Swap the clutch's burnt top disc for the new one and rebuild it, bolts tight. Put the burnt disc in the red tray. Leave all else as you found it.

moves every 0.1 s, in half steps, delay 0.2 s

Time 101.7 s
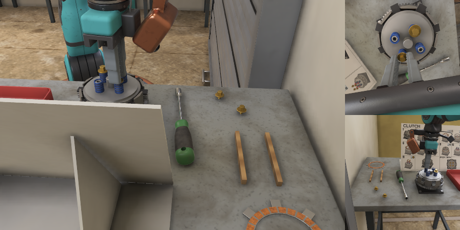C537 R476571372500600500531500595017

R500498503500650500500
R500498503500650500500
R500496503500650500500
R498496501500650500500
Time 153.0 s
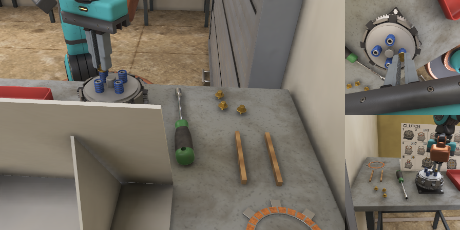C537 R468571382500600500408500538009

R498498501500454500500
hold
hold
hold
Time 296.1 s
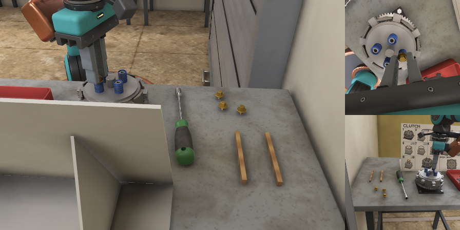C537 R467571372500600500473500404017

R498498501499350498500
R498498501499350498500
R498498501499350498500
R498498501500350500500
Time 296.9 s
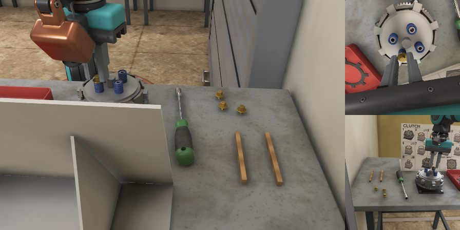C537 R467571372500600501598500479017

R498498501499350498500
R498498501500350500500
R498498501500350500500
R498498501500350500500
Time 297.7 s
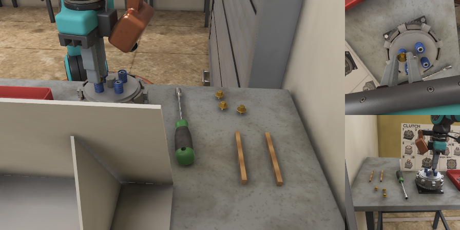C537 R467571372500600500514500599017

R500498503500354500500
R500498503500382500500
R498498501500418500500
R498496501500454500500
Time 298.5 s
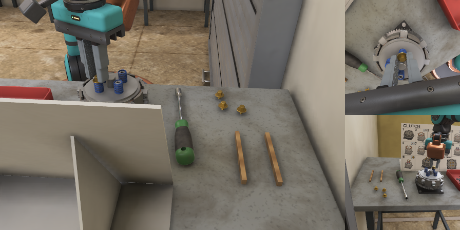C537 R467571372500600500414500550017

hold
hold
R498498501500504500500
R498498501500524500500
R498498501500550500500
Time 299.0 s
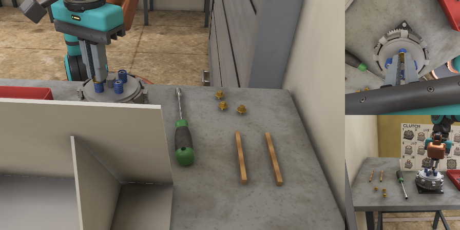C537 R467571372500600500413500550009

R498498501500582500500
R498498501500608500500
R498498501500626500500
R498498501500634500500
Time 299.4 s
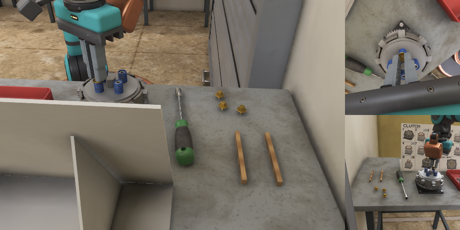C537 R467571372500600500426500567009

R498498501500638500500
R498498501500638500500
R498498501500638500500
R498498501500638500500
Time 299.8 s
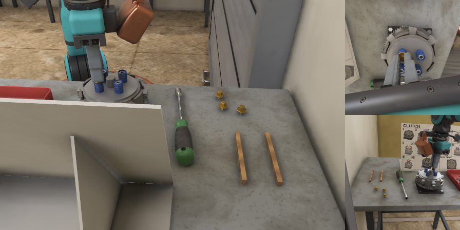C537 R467571372500600500487500599009

R498498501500640500500
R498498501500640500500
R500498503500640500500
R500498503500638500500
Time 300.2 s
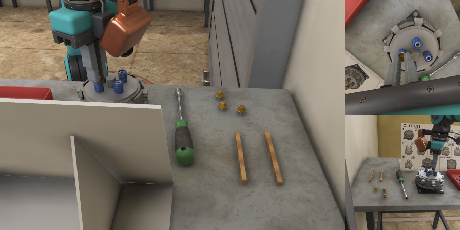C537 R467571372500600500550500586009

R500498503498638501500
R498498504500638500500
R498498504500638500500
R500498503500640500500
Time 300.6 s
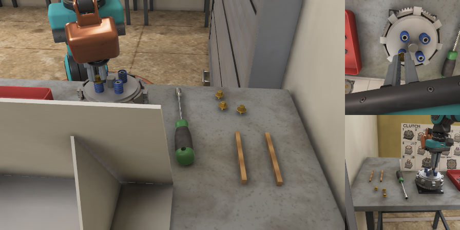C537 R467571372500600500598500519009

R500498503500640500500
R500498503500636500500
R500498503500622500500
R500498503500608500500
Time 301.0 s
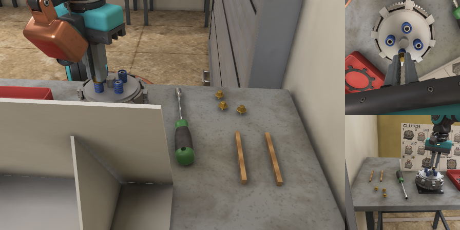C537 R467571372500600500584499446009

R500498503500596500500
R500498503502590499500
R500498503502588499500
R500498503502582499500
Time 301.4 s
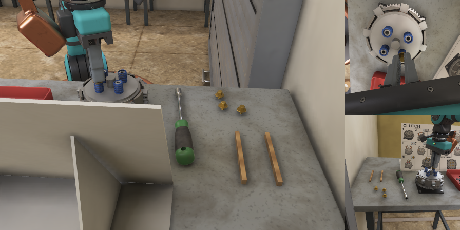C537 R467571372500600499537499407009

R498498501500560500500
hold
R497498503500516500500
hold
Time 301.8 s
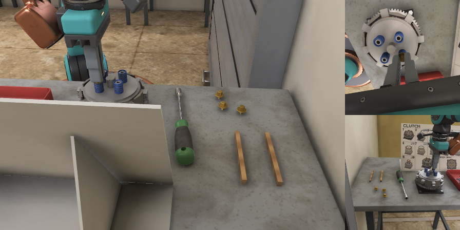C537 R467571372500600500498500400009

hold
hold
R500498503500500500515
hold
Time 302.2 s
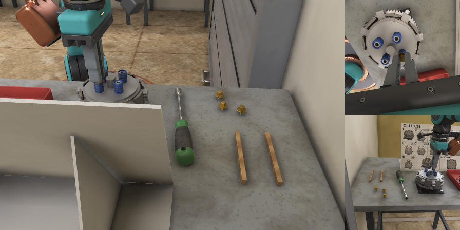C537 R467571372500600500488500401010

hold
R498498501
R500496503500498500500
R508482503500484500500
R525468507500466500500
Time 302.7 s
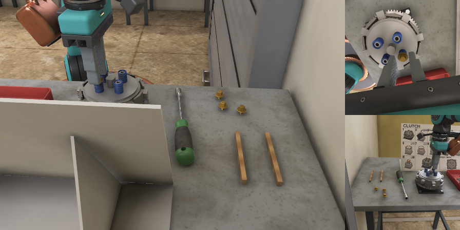C537 R467571372500600500488500401025

R560466514500442500500
R595474520500422500500
R622486523500408500500
R636494527500402500500
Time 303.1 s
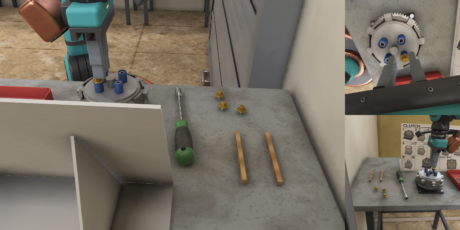C537 R469569373500600500498500400025

R641496530500398500500
R643498532500398500500
R644498530502396499500
R641502530500396497500
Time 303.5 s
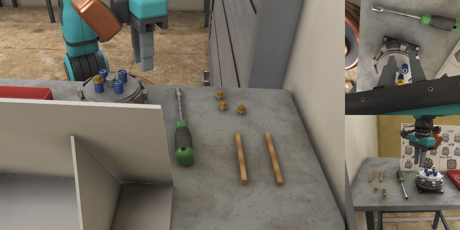C537 R491567377499600500551500414025

R637518529500396497500
R626540528500398497500
R601570523502400499500
R573590516502406499500
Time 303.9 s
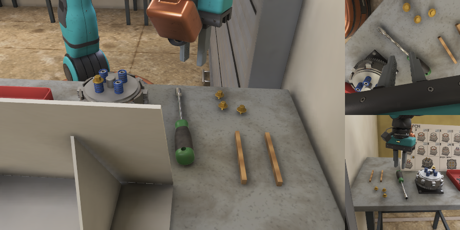C537 R513567381499600500589500455025

R540590510500420497500
R519576507500440497500
R505548503499462498500
hold
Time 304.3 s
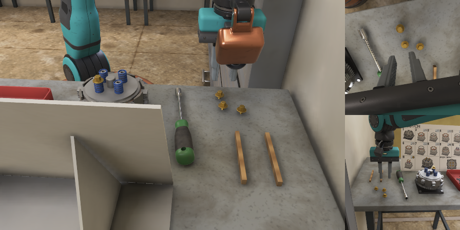C537 R527580384499600500600501505025

hold
hold
hold
hold
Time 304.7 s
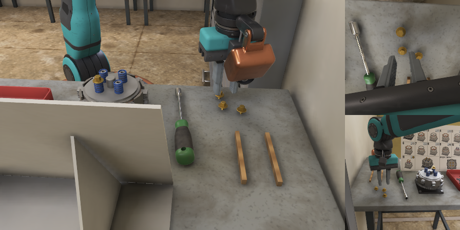C537 R528586384500600500598500521025

R498512501
R498526501
R498538501
R498538501
R497528503
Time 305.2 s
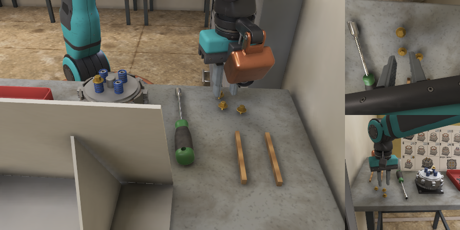C537 R528588384500600500598500522025

R498516501
hold
hold
hold
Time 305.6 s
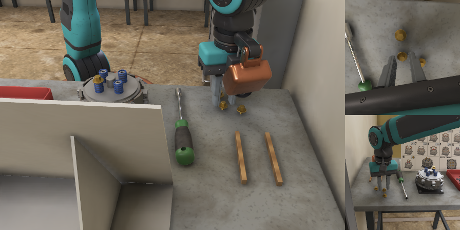C537 R528593384500600500598500521025

R497498503500500500476
hold
hold
R498496501
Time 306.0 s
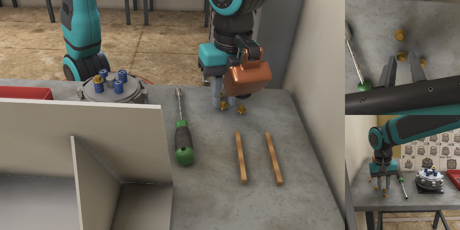C537 R528593384500600500598500521022

hold
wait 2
R498472501
R497444503
R493406501
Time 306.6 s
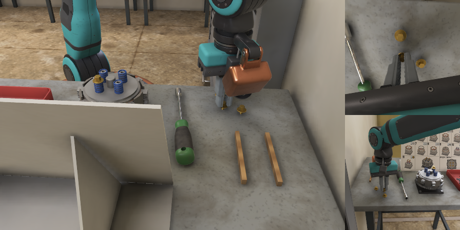C537 R528593384500600500598500521009

R484380500
R463368500
R441372499
R421400498500498500500
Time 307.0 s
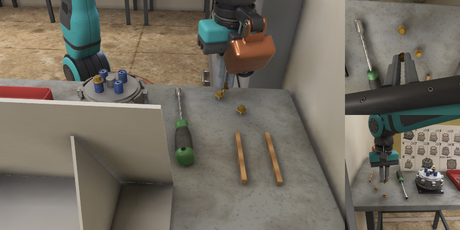C537 R527579384500600500598500521009

R409436497500488500500
R414466496500452500500
R424484498500414500500
R434492497500382500500
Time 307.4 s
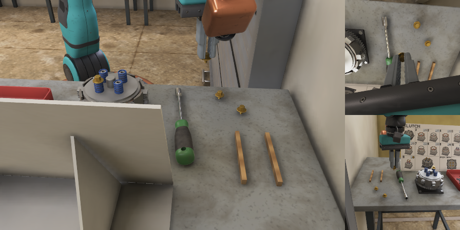C537 R515565383500600500597500525009

R438496499500368500500
R439498498498362501500
R438496499498362501500
R438496499498362501500
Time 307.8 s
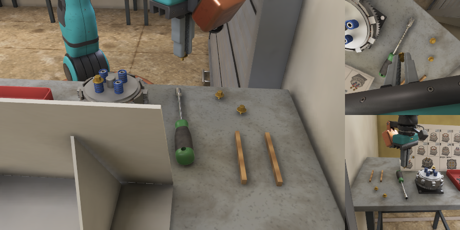C537 R505564382500600500565500576009

R439498498500360500500
R439498498500360500500
R441498499500360500500
R441498499500360500500
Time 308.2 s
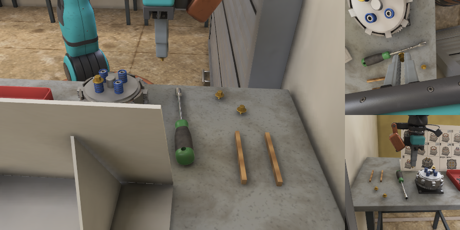C537 R495564382500600500495500600009

R441500499500360503500
R439502498500360503500
R439504498498360501500
R445508498500362500500
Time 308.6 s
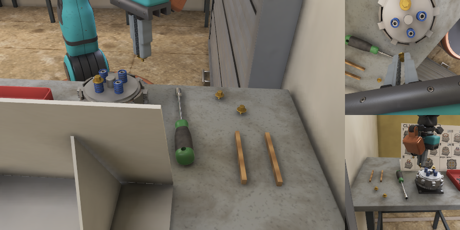C537 R486564381500600500427500569009

R457520500500366500500
R473526500500386503500
R486522502500422503500
hold
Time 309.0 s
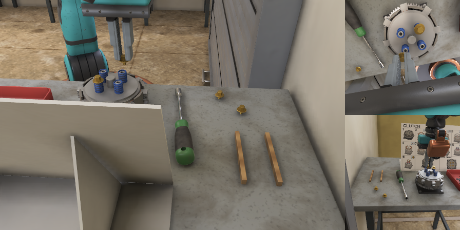C537 R478566381501600500400501501009

R497502503500484500500
hold
hold
hold
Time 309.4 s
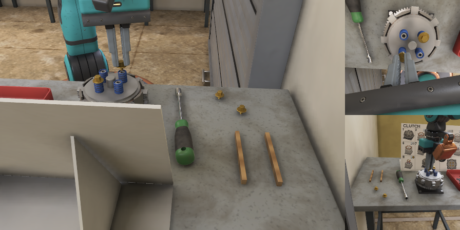C537 R477568381500600500403500477009

R498502501
R498504501
R498510501
R500512503500502500500
R500510503500522500500
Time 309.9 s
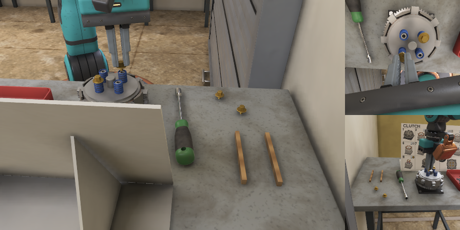C537 R477569381500600500403500476009

R498504501500548500500
R498502501500584500500
R498502501500614500500
R498502501500634500500
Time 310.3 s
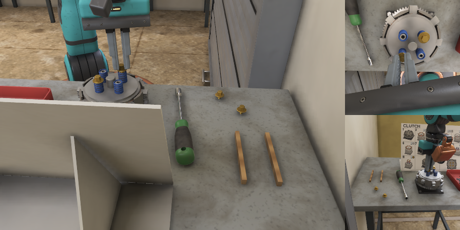C537 R477570381500600500401500485009

R498502501500644500500
R498502501500646500500
R498502501500648500500
R498502501500648500500
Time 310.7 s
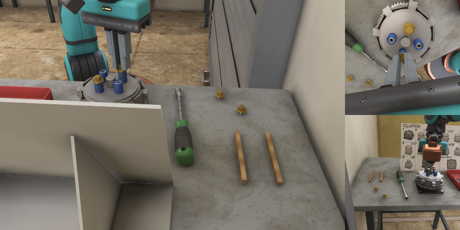C537 R477570381500600500408500540009

R498502501500648500500
R498502501500648500500
R498502501500648500500
R498502501500648500500
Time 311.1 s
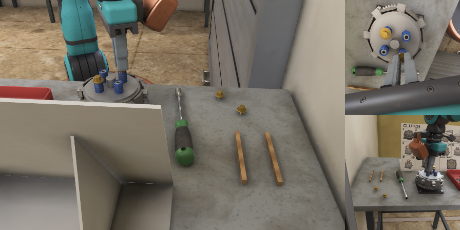C537 R477570381500600500474500596009

R498502501500648500500
R498502501498648501500
R498502501498648501500
R498500501500648500500
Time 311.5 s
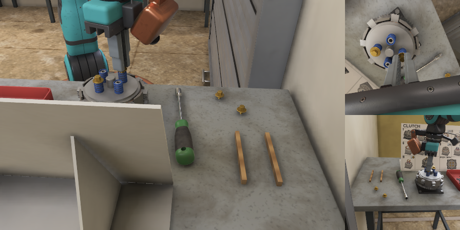C537 R477570381500600501551499586009

R498500501500648500500
R498500501500648500500
R498500501500648500500
R498500501500648500500
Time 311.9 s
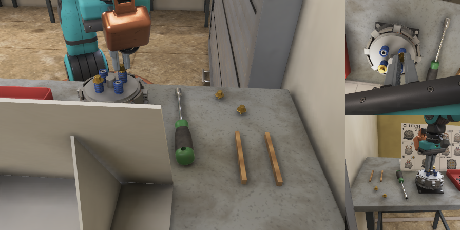C537 R477570381500600500597499524009

R498500501500648500500
R498498501500648500500
R498498501500648500500
R498498501500648500500
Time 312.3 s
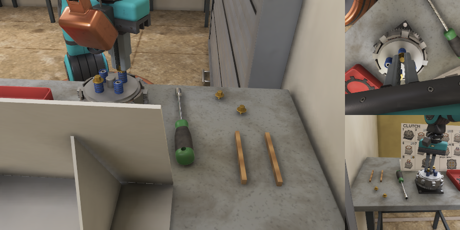C537 R477570381501600500585499447009

R498498501500648500500
R498498501500646500500
R498498501500646500500
R498498501502646499500
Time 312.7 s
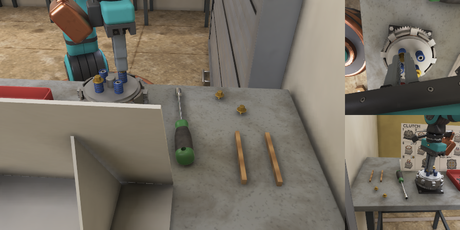C537 R477570381500600500520500402009

R498498501502642499500
R498498501502614499500
R498498501500580500500
R498498501500546500500
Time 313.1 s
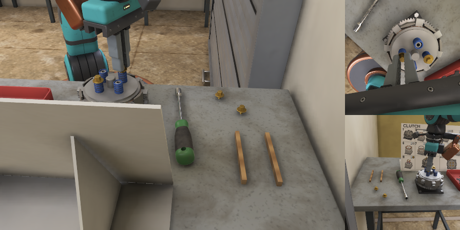C537 R477571381500600500444500417009

hold
hold
hold
hold
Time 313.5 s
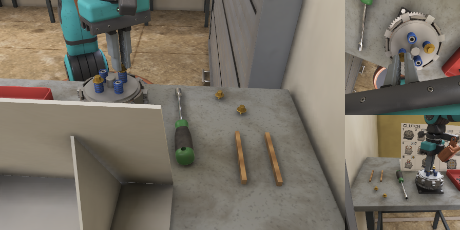C537 R477571381500600500419500441009

hold
R498498501500476500510
R498498501500450500508
R498498501500412500500
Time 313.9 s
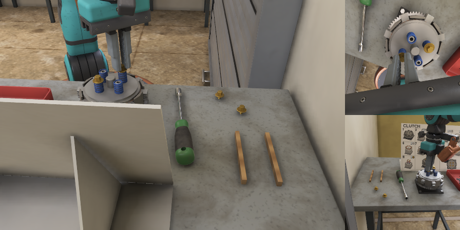C537 R477571381500600500419500442011

R500498503500384500500
R500498503500364500500
R500498503500354500500
R498496501500350500500
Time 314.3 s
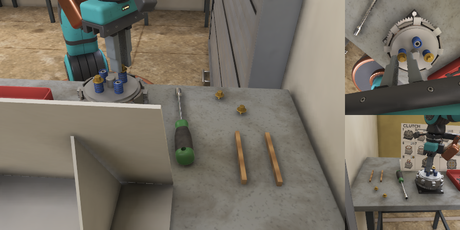C537 R477571381500600500454500411017

R498496501497350500500
R498496501497350500500
R498498501499350498500
R498498501500350500500
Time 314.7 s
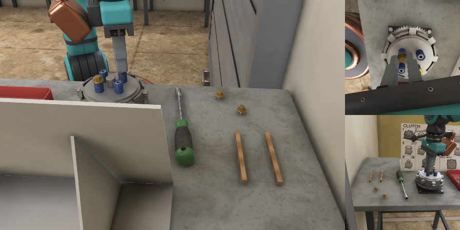C537 R477570381500600500533500405017

R498498501500350500500
R500498503500350500500
R500498503500350500500
R500498503499350498500
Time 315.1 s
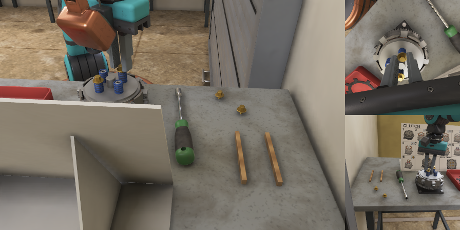C537 R477571381500600500587500450017

R498498501499350498500
R498498501499350498500
R498498501500350500500
R498498501500350500500
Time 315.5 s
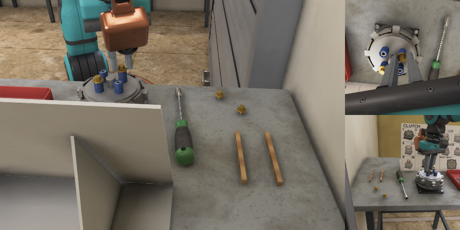C537 R477571381500600500592500539017

R498498501500350500500
R498496501500348500500
R498496501500348500500
R498496501500350500500
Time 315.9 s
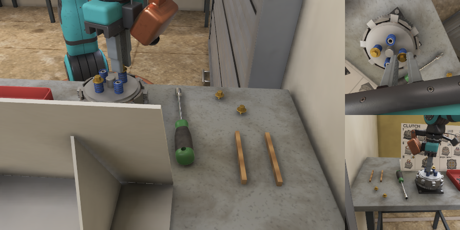C537 R477571381500600500535500594017

R498498501500350500500
R500498503500350500500
R500498503500356500500
R500498503500384500500
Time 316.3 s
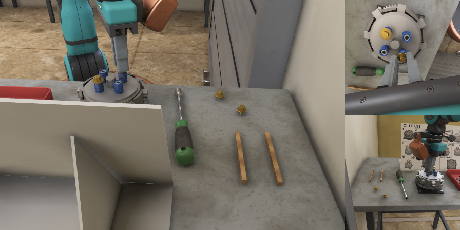C537 R477570381500600500455500589017

R498498501500422500483
R498498501500476500500
R498498501500526500500
R498498501500578500500
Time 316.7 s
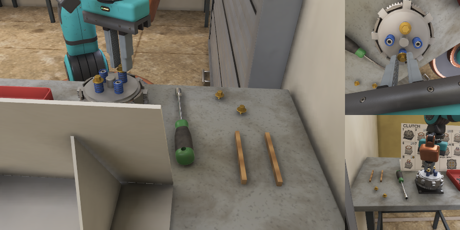C537 R477571381500600500412500548017

R498498501500614500500
R498498501500636500500
R500498503500644500500
R500498503499648498500
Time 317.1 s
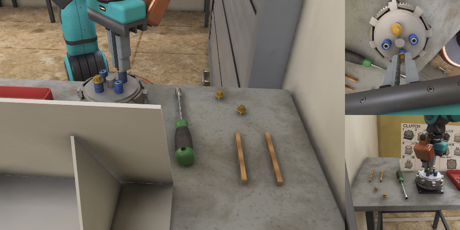C537 R477571381500600500438500579011

R498498501499650498500
R498498501499650498500
R498498501500650500500
R498498501500650500500
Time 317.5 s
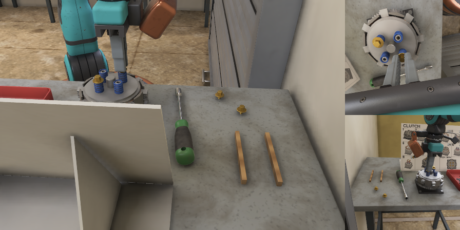C537 R477571381500600500514500599010

R498498501500650500500
R498498501500650500500
R498498501500650500500
R498498501500650500500
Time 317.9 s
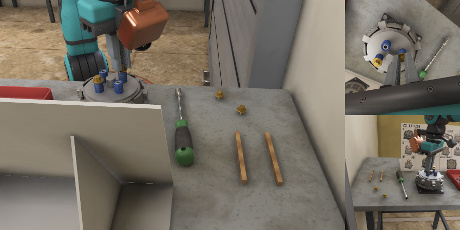C537 R477571381500600500582500558010

R498498501498652501500
R498498501498652501500
R498498501500650500500
R498498501500650500500
